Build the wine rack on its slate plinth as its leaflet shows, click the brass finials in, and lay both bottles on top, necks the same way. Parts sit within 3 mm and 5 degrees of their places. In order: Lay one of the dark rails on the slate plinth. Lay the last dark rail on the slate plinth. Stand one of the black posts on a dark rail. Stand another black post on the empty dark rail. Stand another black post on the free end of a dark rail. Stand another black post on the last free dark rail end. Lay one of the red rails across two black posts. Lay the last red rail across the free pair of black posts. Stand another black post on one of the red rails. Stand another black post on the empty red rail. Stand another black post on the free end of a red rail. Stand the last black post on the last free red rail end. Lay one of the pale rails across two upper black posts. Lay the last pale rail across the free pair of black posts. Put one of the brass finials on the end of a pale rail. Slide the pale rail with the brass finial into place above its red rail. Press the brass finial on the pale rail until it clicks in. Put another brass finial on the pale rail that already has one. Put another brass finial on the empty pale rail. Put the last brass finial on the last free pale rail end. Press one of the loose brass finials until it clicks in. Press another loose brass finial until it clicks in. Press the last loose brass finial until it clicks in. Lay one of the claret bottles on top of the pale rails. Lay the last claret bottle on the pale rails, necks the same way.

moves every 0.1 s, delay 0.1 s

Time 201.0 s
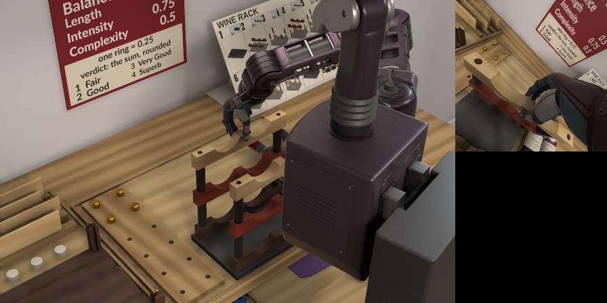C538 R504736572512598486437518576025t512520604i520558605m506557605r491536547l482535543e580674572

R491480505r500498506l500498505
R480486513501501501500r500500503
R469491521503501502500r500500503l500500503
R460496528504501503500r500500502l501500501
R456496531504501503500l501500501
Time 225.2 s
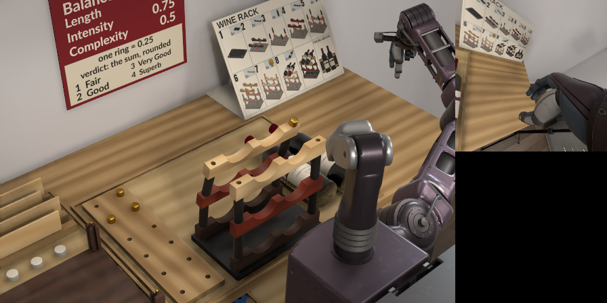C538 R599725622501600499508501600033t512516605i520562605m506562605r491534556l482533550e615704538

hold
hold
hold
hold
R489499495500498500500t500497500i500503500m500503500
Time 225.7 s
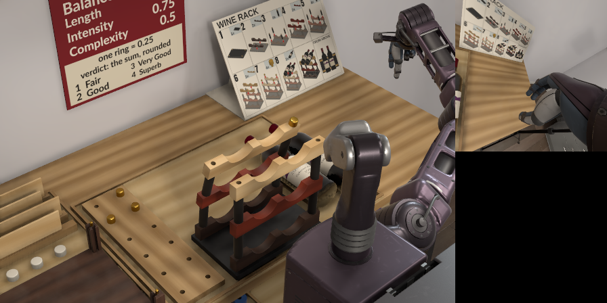C538 R599726622501600499508501600033t512516605i520562605m506562605r491534556l482533550e615704538

R478498491499495500500t500496500i500504500m500505500
R463497486499492500500i500504500
R451497482498490499500e496493501
R443497479498488499500e493487502
R440496478497487500500e490485502
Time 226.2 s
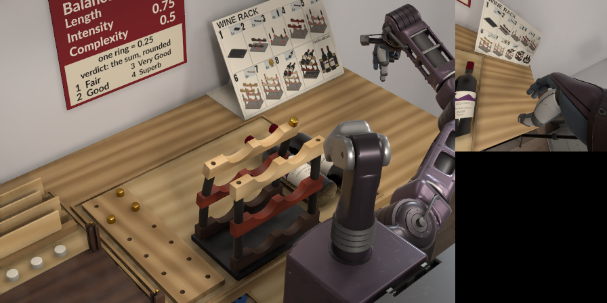C538 R584725617502600498497502600041t512513605i520566605m506567606r491534556l482533550e614702538

R439496477497487500500e486485504
R439496477497487500500e483484505
R441497477498487500500e482485505
R441497474497487500500e480485505
R445497469497487500500e482488504
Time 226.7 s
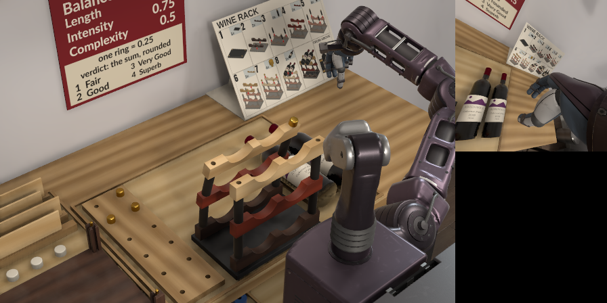C538 R556723606504600494476506597041t512513605i520566605m506567606r491534556l482533550e606695541

R448496462497487500500e485485501
R453496458498487500500e489485499
R455496454498487500500e488485499
R457496454497487500500
R456496454497487500500e482484499
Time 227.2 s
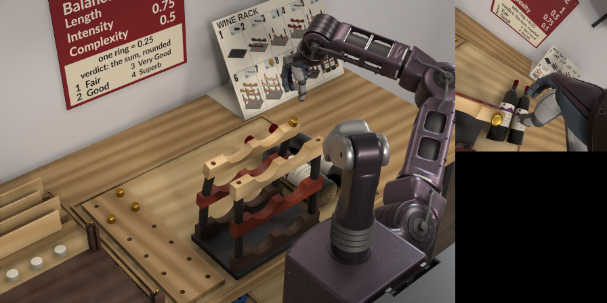C538 R532722587506599492456510589041t512513605i520566605m506567606r491534556l482533550e599687541

R456497455497488500500e479480497
R457499455498488500500e477481497
R464506462498490500500
R472513470498492500500
R483518482498495500500
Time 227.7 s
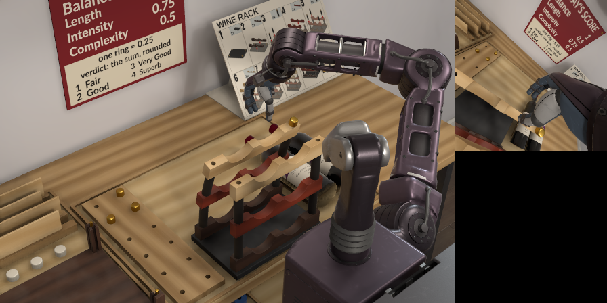C538 R513723567509599489440514578041t512513605i520566605m506567606r491534556l482533550e589681540

R492516491499497500500
R498509497
R500503498
hold
hold
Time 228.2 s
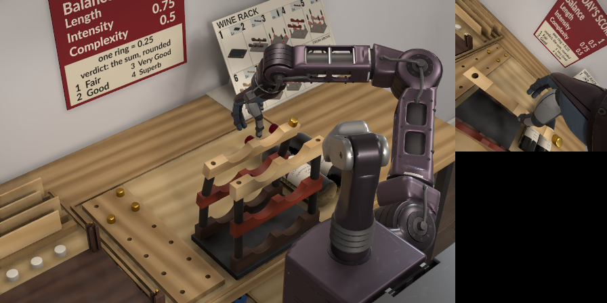C538 R510728564510599488437515576041t512513605i520566605m506567606r491534556l482533550e588682541

hold
R502500499
R504500498501500500500
R504500498
hold
hold
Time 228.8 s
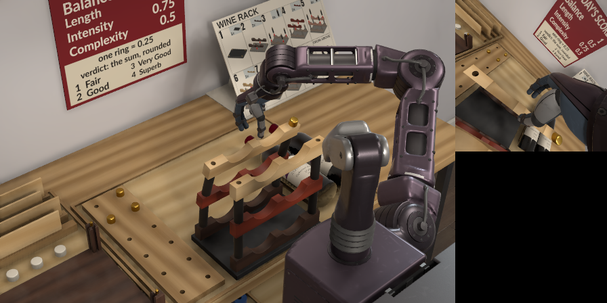C538 R511728564509599489437515576041t512513605i520566605m506567606r491534556l482533550e589682541

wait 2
R500501499
R500503498501500501500
R500505497
R500506497502500501500
R500506497501500501500
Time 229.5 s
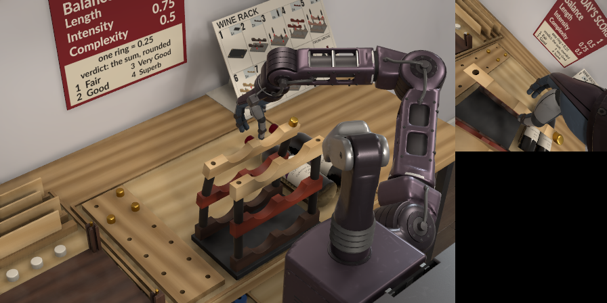C538 R511729563509599490437513576041t512513605i520566605m506567606r491534556l482533550e590683541

R500506497
R500506498
R500506498
R500506498
R500506498
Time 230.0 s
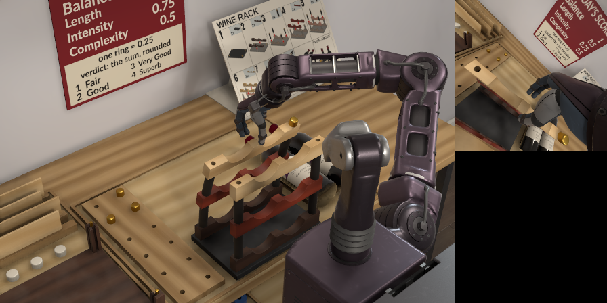C538 R511733563508599491437512576041t512513605i520566605m506567606r491534556l482533550e591684542

R500506498
R500506498
R500505498
R500505499
R500504499e501499499
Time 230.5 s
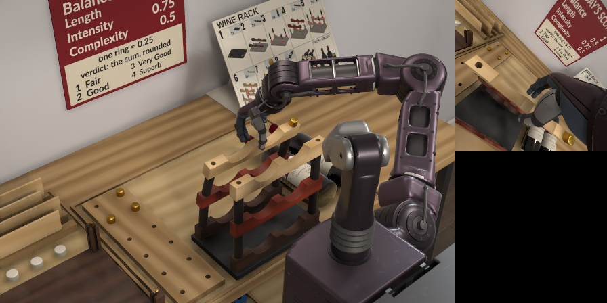C538 R512736562508599490437512576041t512513605i520566605m506567606r491534556l482533550e591686542

R500503498
hold
hold
hold
Rt501506500i500495500m500495500
R499500500501501500500
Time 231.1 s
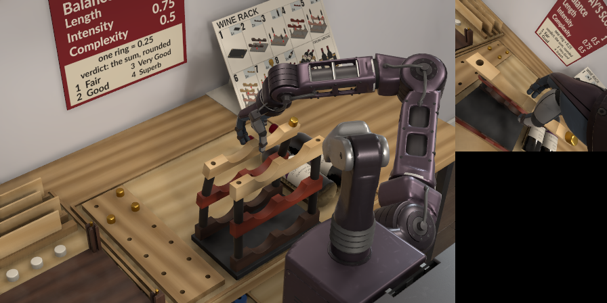C538 R512737562508599491436512576041t512513605i520566605m506567606r491534556l482533550e591685542

Rt500506500i500495500m500495500
Rt500505500i500494500m500494500
Rt500505500i500494500m500494500
Rt500504500i500494500m500494500
Rt500505500i500494500m500494500
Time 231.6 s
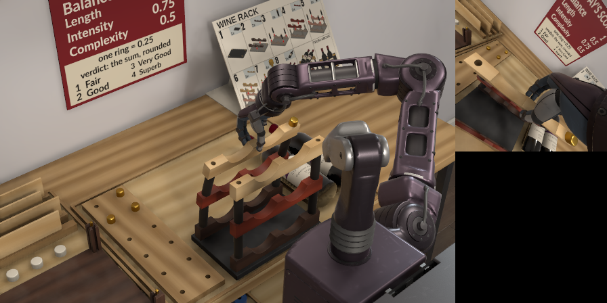C538 R512737563508599491437512577024t513521605i520557606m506558606r491534556l482533550e591685542

Rt500500499i500499500m500494500
Rt500505499i500498499m500498499
Rt501511497i499496498m499497498r500500498l501501498
Rt501515496i499494498m499496497
Rr500500497
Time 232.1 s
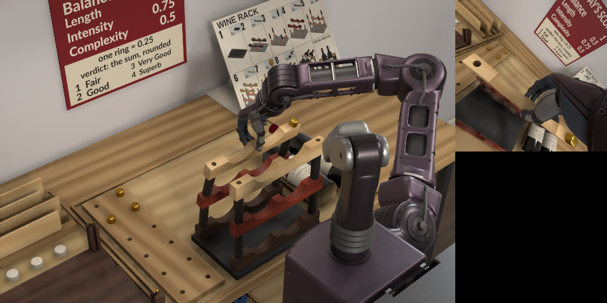C538 R512737563508599491437512577021t513522605i520555605m505556606r491534555l482533549e591685542

Ri499493499m500494498l500500498
Rr500500498
R498499500500499501500t501511497i499493498r500500498l500500498
R497499502
R496499503501499501500r500500498l501501498
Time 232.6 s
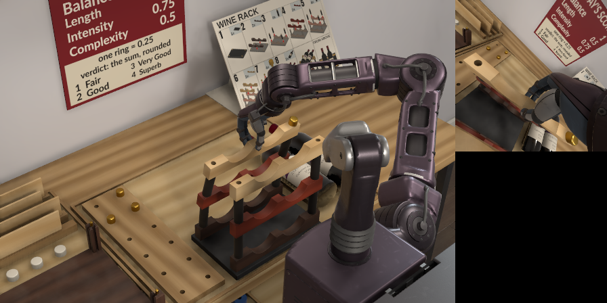C538 R511737563507599491436511576019t513523604i520555605m505555605r491534552l482533547e591685542

R496499503
R496499502502500501500r500500498l500500498
R496499502502500501500
R496499503502500501500r500501498l500500498
R496499503501500501500
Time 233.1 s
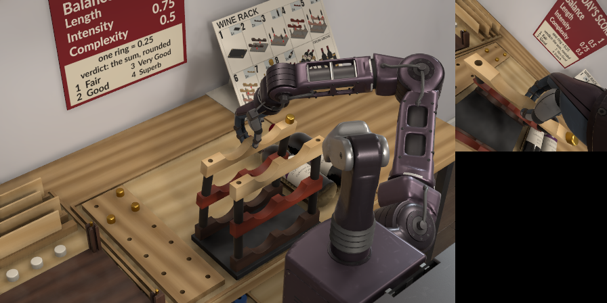C538 R510737565505600494436508576019t513523604i520555605m505555605r492534549l482534544e590685543

R496499503501500501500
R496500503502500501500
R496500503502500501500r500501499l500501500
R496500503502500502500
R495499503
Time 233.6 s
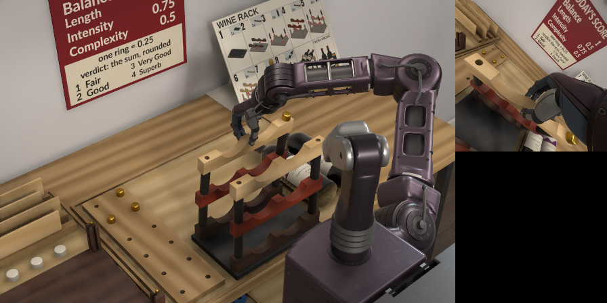C538 R508736567504600496436506577018t513524604i520555605m505555605r492535548l482535543e589686543

R496499503501500501500
R496499502501500501500
R496499502502500501500
R496499503502500501500
R496500503502500501500
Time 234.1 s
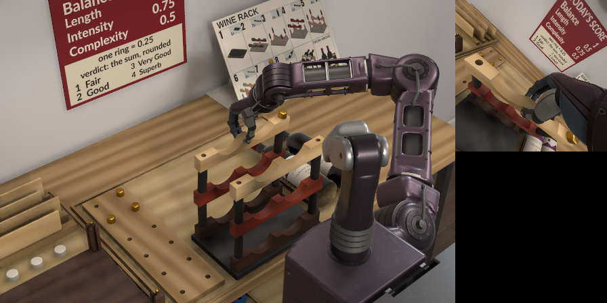C538 R506736569502600498436503577018t513524604i520555605m505555605r492535547l482535543e587686543

R496500503
R497500502501500501500
hold
R499499499
hold
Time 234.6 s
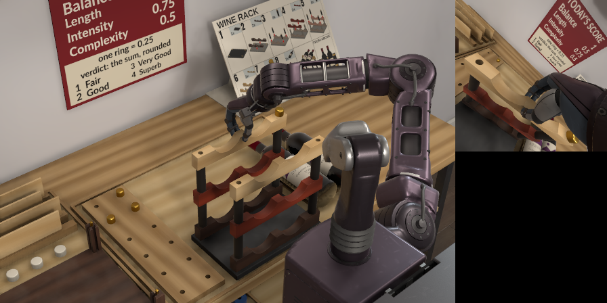C538 R505736571500600499436501577018t513524604i520555605m505555605r492535547l482535543e587686544

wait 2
Rt500508498i500496499m500496498
Rt500503500i500499500m500499500
Rt500499500i500501500m500501500
Rt500497500i500503500m500503500
Rt500495500i500505500m500505500
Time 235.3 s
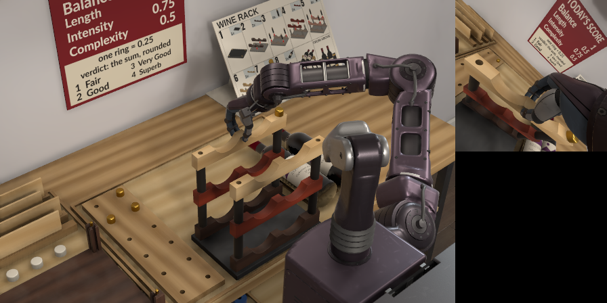C538 R505736571500600500436501577020t512523604i520556605m505556605r492535547l482535543e587686544

Rt500491500i500508500m500509500r500500503l500499501
Rt500493500m500507500r500499503l500498504
Rr500499506l500499503
hold
Rr500499504l500500501
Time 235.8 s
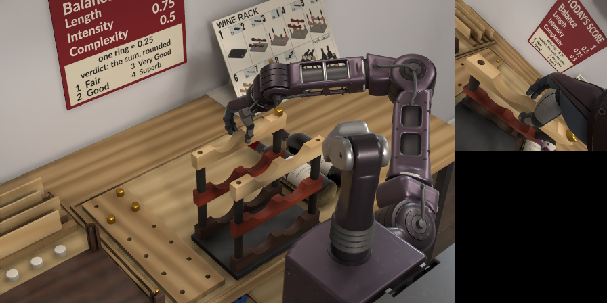C538 R505736571500600500436500577037t512515604i520564605m505564605r492534552l482533546e587686544

Rl500500501
hold
Rr500500501l500500501
Rl501500501
R499498499
R499494499l500500501
R500490498l500500501
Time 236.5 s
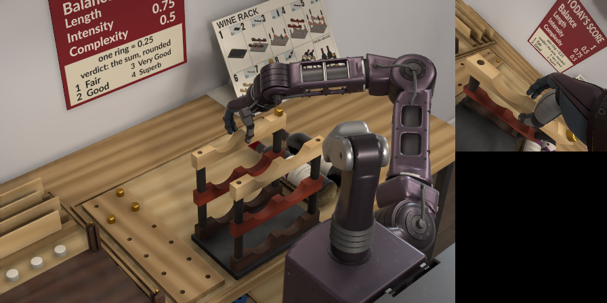C538 R505736571500600500436501577037t512514604i520564605m505564605r492534555l482533548e587686543

R500485498l500500501
R500483498l500500501
R499482499
R499485499
R499491499l501499501
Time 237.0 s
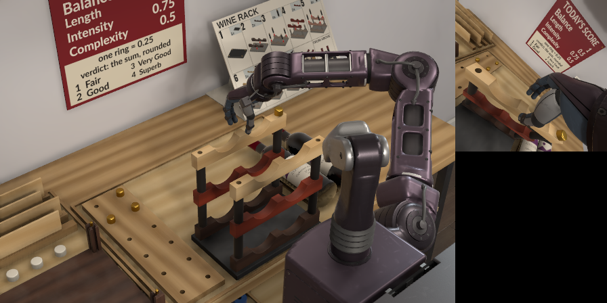C538 R505728571500600500436500577037t512514604i520564605m505564605r492534555l482533549e587684542

hold
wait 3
R505499503t500502500i500499500m500499500
R512498509t501507499i500497499m500496499r500500499l500501499e511502499
R522496517t500502500i500499500m500499500r499500500l500501500e519505498
R530495523t500506500i500497500m500497500r500500499l500500499e523508498
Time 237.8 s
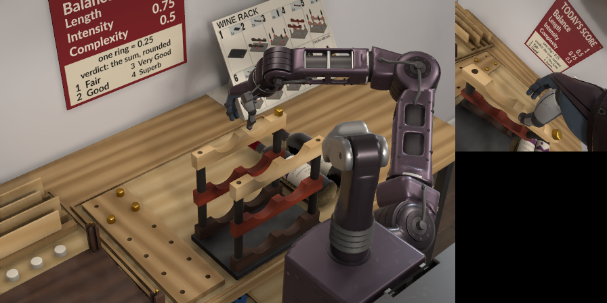C538 R507727573500600500436501577032t513517604i520562605m505562605r492534555l482533550e590684542

R534495527t500500501i500500501m500499500r500500501l500500501
R535495527501500500500t500505500i500497500m500497500r500500499l500500499
R531496524t500497500i500501500m500501500r500500501l500500501
R525496519t500497500
R517497513
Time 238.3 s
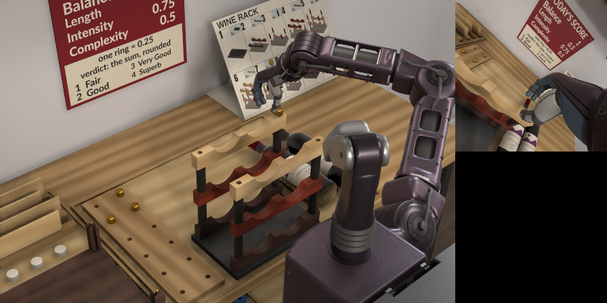C538 R523725586500600500436500577029t513520604i520561605m505561605r492534555l482533550e600690541

R511498509
R505499504
hold
hold
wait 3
R499504498
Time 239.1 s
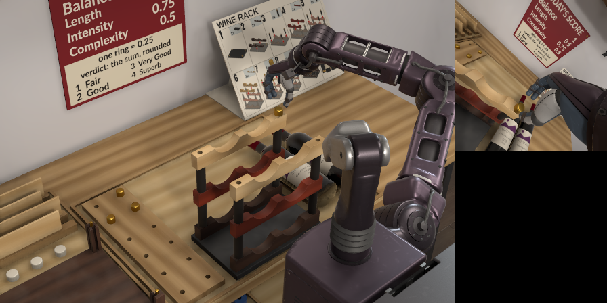C538 R527725589500600500436500577033t513517604i520562605m505562605r492534556l482533550e602691541

R499508498500501500500
R499513498
R499515498t500505500i500495500m500495500
R499513499e502510503
R499509499i500495500m500495500
